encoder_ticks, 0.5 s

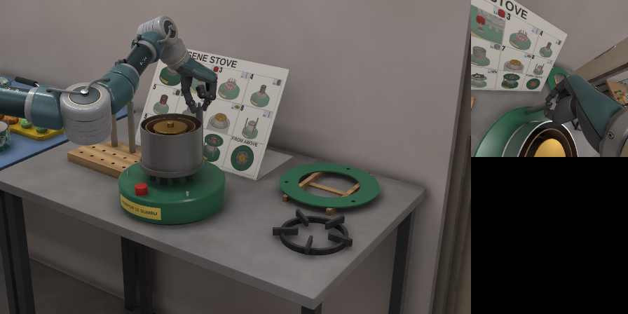R joints 71 67 -56 88 55 -80 46, 604 -440 214, 0 0 -100, 86 -51 0, 5, tips 10 32 124, 16 60 125, 7 45 70, -10 42 62, -22 41 56. Torso joints 619. Base. Camera -746 -1507 840, 75 53 -40, 58 -81 1
2858,2809,1414,3044,2670,1133,2574,5,10,32,124,16,60,125,7,45,70,-10,42,62,-22,41,56,619,0,0,2048

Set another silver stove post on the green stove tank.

2859,2809,1413,3044,2668,1130,2576,12,16,28,124,15,65,125,6,45,71,-10,41,64,-22,41,57,619,0,0,2047
